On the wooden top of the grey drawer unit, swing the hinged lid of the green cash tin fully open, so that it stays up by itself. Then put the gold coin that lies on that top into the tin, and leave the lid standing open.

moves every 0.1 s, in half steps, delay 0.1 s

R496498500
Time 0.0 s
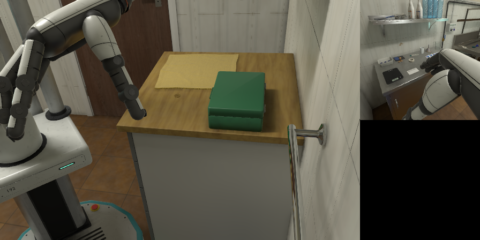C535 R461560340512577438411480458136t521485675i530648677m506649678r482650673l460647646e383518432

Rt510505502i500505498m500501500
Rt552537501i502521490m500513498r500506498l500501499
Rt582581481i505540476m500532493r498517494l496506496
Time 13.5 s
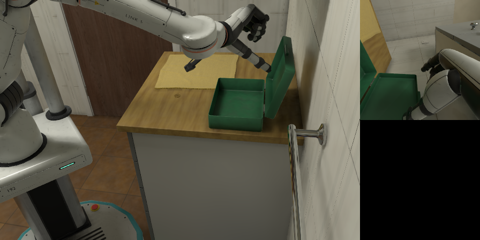C535 R555598475577560520508460591096t522487676i522647677m509562605r486557594l470555584e411530436

hold
Rt500498500
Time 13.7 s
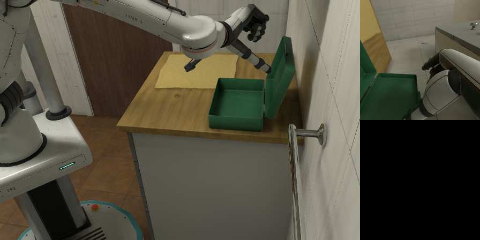C535 R555598475577560520508460591100t521484675i522648676m509562605r486557594l470555584e411530436

hold
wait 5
R481508510498500504500t500506502i500494502
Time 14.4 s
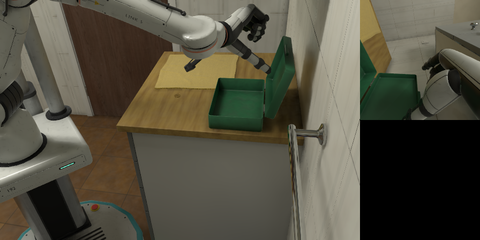C535 R555599475577561519508460591099t521484675i522648676m509562605r486557594l470555584e411530436

R462518520497498508500t500512502i500487502
R442528532495496514500t500516501i500483501
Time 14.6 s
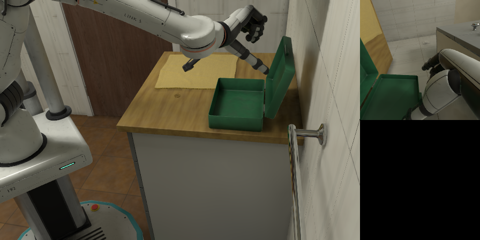C535 R550602477575564519509462592086t522493677i522638679m509562605r486557594l470555584e409529437

R432534537492494519500
R426540541489494525500t500509499i500491499
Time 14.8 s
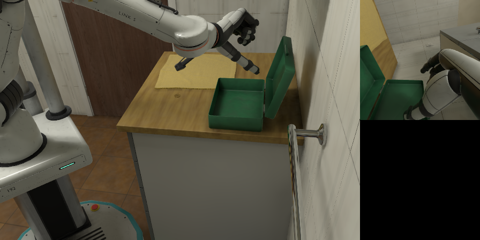C535 R542606482569570519509466593074t522501677i522630678m509562605r486557594l470555584e406527438

R423540543489492529500t500510500i500489500
R423540545489490533500t500514500i500486500
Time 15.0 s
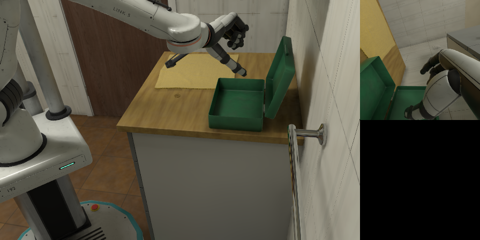C535 R533611487560578518510471595064t522507677i522623678m509562605r486557594l470555584e402525439

R428538541487492533500t500513500i500486498
R430538539487492533500t500511500i500487490
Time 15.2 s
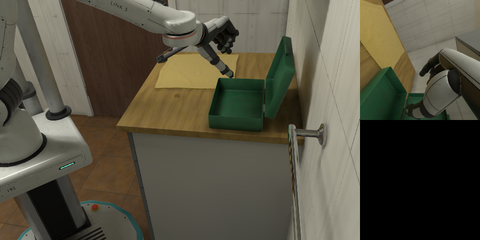C535 R525616491550585515511477597050t522516677i522613676m509562605r486557594l470555584e400524441

R430538539488490535500t500509496i501488483
R432540541488490535500t500509488i502489482
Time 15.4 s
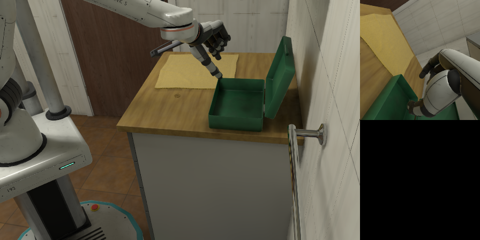C535 R519620494541590513510481598042t522520676i522606668m509562605r486557594l470555584e400524443

R432540541487490533500t501510483i502490489
R432546541487490533500t500505487i501491496
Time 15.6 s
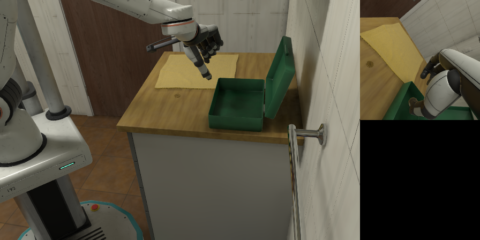C535 R511625498530595510508487599032t522527666i524599657m509562605r486557594l470555584e401524444

R434550540489492531500t501504490i500497499
R440558536491492529500t501508494i500497500
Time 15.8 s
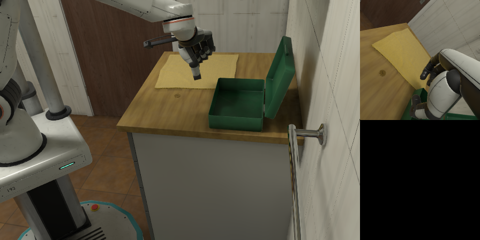C535 R503630503519598506506493600027t523530659i524595657m509562605r486557594l470555584e403525447

R442564532491492525500t500502500i500498499
R453566527492494519500t500505502i501492498m500500497r500501497l500500498
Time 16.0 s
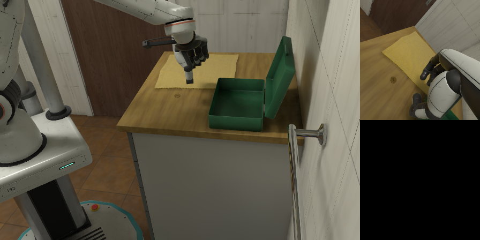C535 R495639507507600502504498600022t523534657i524594656m509562605r486557594l470555584e406527449

R457566524494496518500t500501499i500499500m500500501r500501500l501500500
R468556515497498512500t501502497m500500501
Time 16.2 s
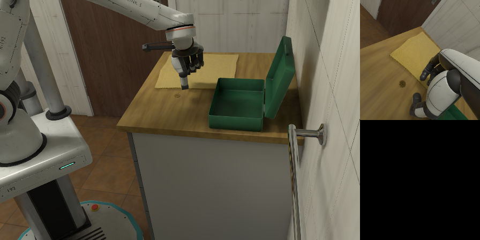C535 R491647509501600500502500600019t523536657i525591656m509561604r486557593l470555584e409529451

R479542510
R490520503t501504499l500500501
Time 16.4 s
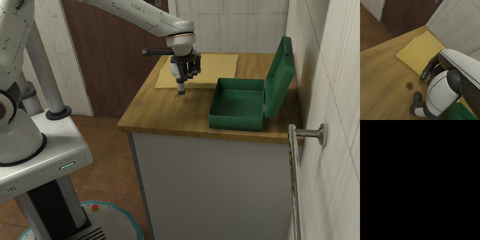C535 R489650510500600499502501600020t524536655i524593657m509561605r486557594l470555584e410531453

R496504500t501506498i501495498m500500499r500500499l500500499
Rt501511497i502490496m500500496r500500496l500500496
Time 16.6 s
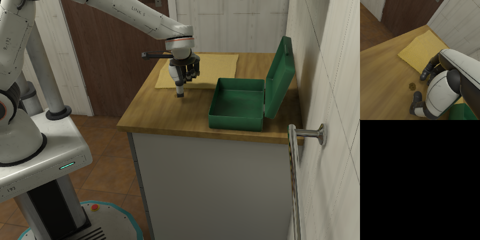C535 R489651510500600500502500600016t524539655i524592656m509561605r486557594l470555585e410531453

Rt500501500i500499500m500501500r500499500l501500500
Ri499504502r500500501l500500501
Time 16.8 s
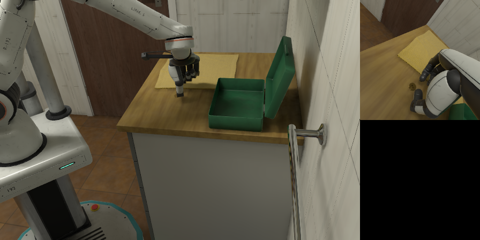C535 R489651510500600500502500600008t525544653i526586654m509561603r486557591l470555582e410531453

Rm500500503
Rr500500501l500500501
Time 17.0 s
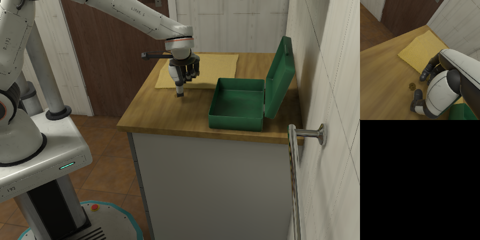C535 R489651510500600500502500600015t524541655i525592657m509562605r486557593l470555584e410531453

R500500498
hold
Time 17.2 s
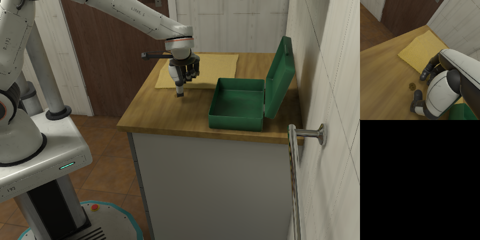C535 R489651510500600500502500600016t524540655i524592657m509562606r486557594l470555585e410531453

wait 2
R496500500
R494502499
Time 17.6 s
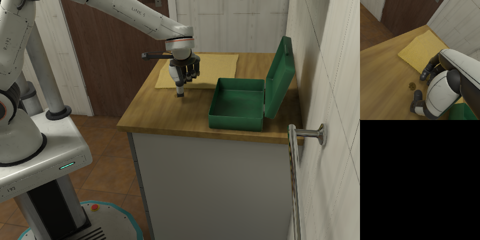C535 R489651510500600500502500600016t524540655i524592657m509562606r486557594l470555585e410531453

R492504501
R490504501500498500500
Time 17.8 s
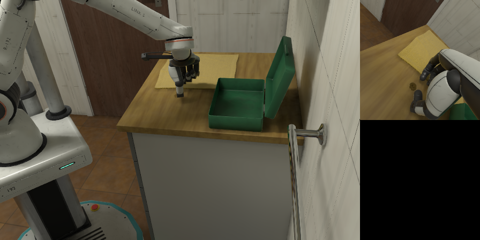C535 R489652510500600500502500600016t524540655i524592657m509562606r486557594l470555585e410531453

R490504499
R492506499
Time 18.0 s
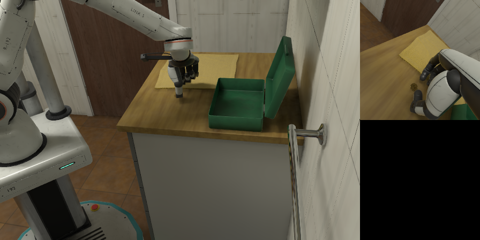C535 R487653510500600500501500600016t524540655i524592657m509562606r486557594l470555585e410530453

R494506499
R496506502
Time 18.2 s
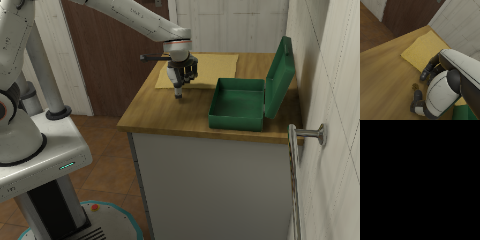C535 R487653510500600500501500600016t524540655i524592657m509562606r486557594l470555585e410531453

R496506500
R496508500
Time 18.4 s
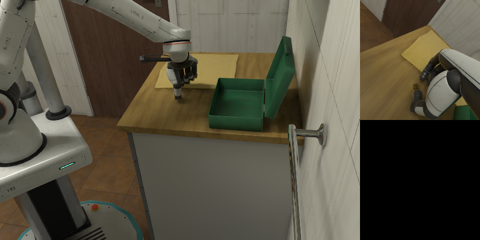C535 R487654510500600500501500600016t524540655i524592657m509562606r486557594l470555585e410531453

R498508498
R498508500
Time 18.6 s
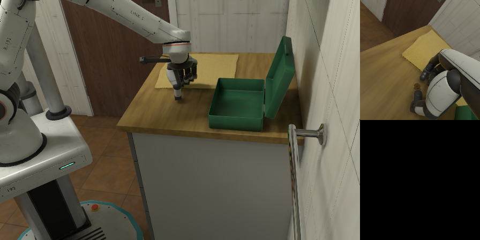C535 R487655510500600500501500600016t524540655i524592657m509562606r486557594l470555585e411531453

R498506500
R498506498
